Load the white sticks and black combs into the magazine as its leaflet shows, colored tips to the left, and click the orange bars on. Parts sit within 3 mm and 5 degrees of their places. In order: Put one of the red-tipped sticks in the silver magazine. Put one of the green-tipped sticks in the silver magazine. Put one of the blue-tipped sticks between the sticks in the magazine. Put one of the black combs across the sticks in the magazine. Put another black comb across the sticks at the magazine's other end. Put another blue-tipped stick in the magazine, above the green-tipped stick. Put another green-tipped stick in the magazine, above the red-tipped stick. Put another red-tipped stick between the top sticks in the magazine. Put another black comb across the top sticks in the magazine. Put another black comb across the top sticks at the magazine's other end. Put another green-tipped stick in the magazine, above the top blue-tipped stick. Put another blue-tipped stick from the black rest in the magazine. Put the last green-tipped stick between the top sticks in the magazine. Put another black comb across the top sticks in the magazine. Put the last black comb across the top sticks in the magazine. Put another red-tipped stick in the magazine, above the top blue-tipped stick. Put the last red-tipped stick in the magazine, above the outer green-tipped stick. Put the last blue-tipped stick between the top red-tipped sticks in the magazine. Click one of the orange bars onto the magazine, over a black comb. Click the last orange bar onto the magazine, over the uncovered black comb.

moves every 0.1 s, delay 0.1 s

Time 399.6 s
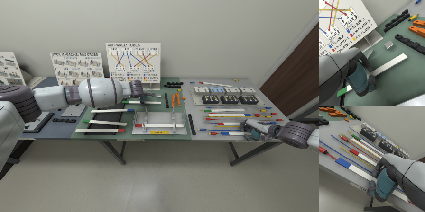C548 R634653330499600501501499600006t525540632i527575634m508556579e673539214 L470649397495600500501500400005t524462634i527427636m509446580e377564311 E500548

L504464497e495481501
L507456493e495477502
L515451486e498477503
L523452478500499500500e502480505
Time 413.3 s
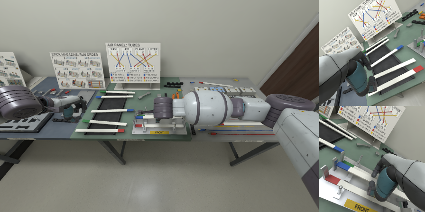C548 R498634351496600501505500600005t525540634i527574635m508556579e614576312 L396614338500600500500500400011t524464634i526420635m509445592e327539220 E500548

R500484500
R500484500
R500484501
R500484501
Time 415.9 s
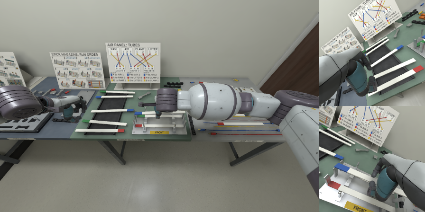C548 R497625351488599500506500600005t524540634i527574635m508556579e618572311 L396614338500600500500500400011t524464634i526420635m509445592e327539220 E500548

R500517500500500503500
R500519500e502508495
R500521499e501508496
R500524500e500510496
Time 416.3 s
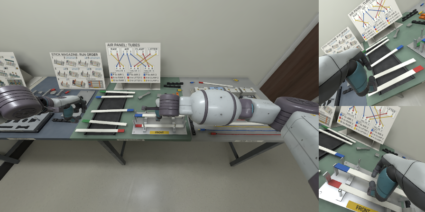C548 R498632351484599500506501600005t524540634i527574635m508556579e620576308 L396614338500600500500500400011t524464634i526420635m509445592e327539220 E500548

R500527499e499513495
R500524500e499511495
R500520500e499509496
R500515499e499507497
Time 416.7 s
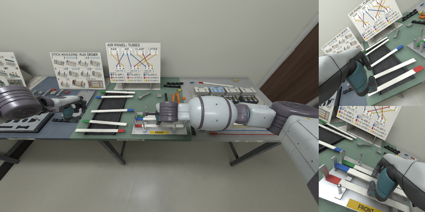C548 R498642351484599500506501600005t524540634i527574635m508556579e620581306 L396614338500600500500500400011t524464634i526420635m509445592e327539220 E500548

R500510500
hold
hold
R500501499
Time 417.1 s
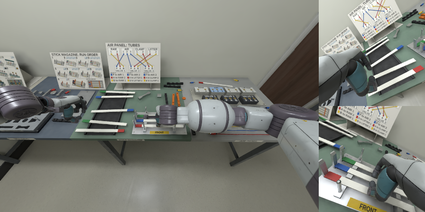C548 R498646351484599500506501600005t524540634i527574635m508556579e619583306 L396614338500600500500500400011t524464634i526420635m509445592e327539220 E500548

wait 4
Lt500500501i499498503
Lt501508510i498489512
Lt501524519i496471519
Lt502537518i497460514
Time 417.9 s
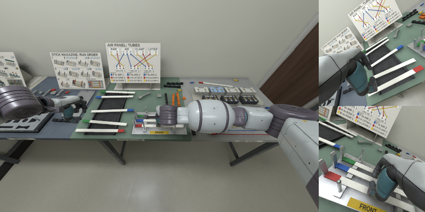C548 R498646351484599501506500600005t524540634i527575635m508556579e619583305 L396614338500600500500500400020t524469640i524411645m509445592e327539220 E500548

Lt498536508i498467504
Lt497524500i500485499
Lt497512498i501494498
Rt501506497 Lt498506498i500497499
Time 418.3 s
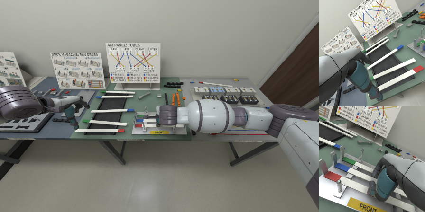C548 R498646351484599501506500600005t524540634i527575635m508556579e619583305 L396614338500600500500500400080t523510653i521374654m509445592e327539220 E500548

hold
Li500499500
hold
Rt501504498i501496498 L496500503500498500500t500494502i500503501
Rt500501500i500499500 L487501510500493500500t500490502i500506502
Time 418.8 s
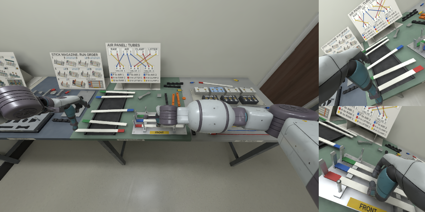C548 R498646351484599501506500600005t524540634i527575635m508556579e619583305 L396614338500600500500500400086t521514651i522371653m509445592e327539220 E500548

Rt500499500i500501500 L475502519500487500500t500488501i500508501
L462503528500480500500t500489500i500509500
Rt500498500i500501500 L453504536500474500500i499509500
Rt500498500i500501500 L447504540500471501500i499509500
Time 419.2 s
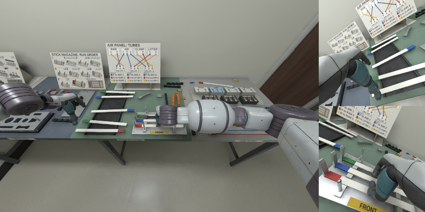C548 R497646351484599501506500600006t524540634i527576635m508556579e619583306 L387615345501600500516500401068t521501655i522381655m509445592e327540223 E500548

Rt500495500i499504500 L445504542500470501500t500513498i500510500
Rt500494501i499505500 L445504542500470501500i500511500
Rt500494501 L445504542501470501500i500511500e506501539
Ri500503500 L445504542501470502500i500511500e509501544
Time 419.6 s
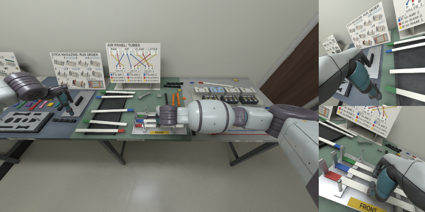C548 R497646351484599500506500600010t524537633i526578635m508556579e619583305 L366617361501600499554498416068t521508653i521394655m509445592e328541235 E500548

R500498500t500496501i500502500 L444503543501469502500i501510500
R500490501 L445505543500469502500i501510500
R500478501i500499500 L444505542500470502500i501511500
R500465501t500500501m500500501e502482506 L445506542500470502500i501511500
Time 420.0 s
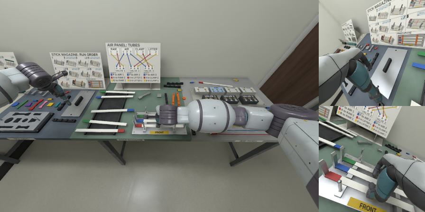C548 R497644351484599500506501600015t524533634i526581635m508556579e619582306 L344618377501600500584499445064t521510653i522407655m509445592e332542253 E500548

R503457501t500503500m500499506e505476507 L446509541500470502500t500495501i500502499
R510454502t500504499m500498509e511473503 L449513540501472502500t500499500i500501500
R523460504500500499500i500500501m500498509e520474495 L455520534500475502500t500497500i500502500
R539466506m500500507e533473483 L465525526500481502500t500495500
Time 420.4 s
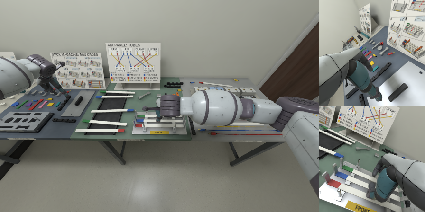C548 R499629351484599501506500600012t524535634i526580635m508555584e622574308 L322622394502600500598498482057t522507654i523414654m509445593e342546275 E500548

R552475507499499498500m500500505e543474472 L477527518500487502500t500491500i500503500
R562483508499499498500e548476462 L488523509501493502500t500490500
R567490509500499498500e548479455 L496516503t500490499
R569497508500500498500e547481451 Lt500490500
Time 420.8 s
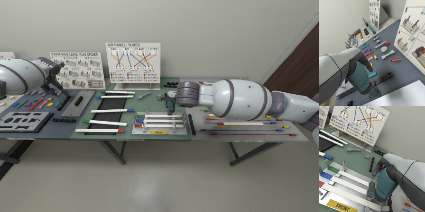C548 R518618354487599501505500600010t524536633i526580636m508554592e637564297 L312631402501600499600499503047t522499654i523417655m509445593e353551290 E500548

R570500508499499497500e542482450 Lt500489500
R570500510e536482450 Lt500489500
R570500511500499498500e532482450 Lt500489500
R569501510500500498500e528483452 Lt500489500
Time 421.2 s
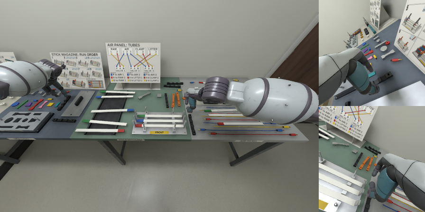C548 R546617358490599500504500600010t524536633i526580636m508554592e654557278 L311633402500600500600500503034t522485653i523418655m509445593e353552290 E500548

R569500509500500497500e524485454 L500501500t499489500
R569500509500500497500e520485457 Lt499488500
R570500510500499498500 Lt500498500i500502500
R570500510500499498500 Lt501496499i501507499m500500498
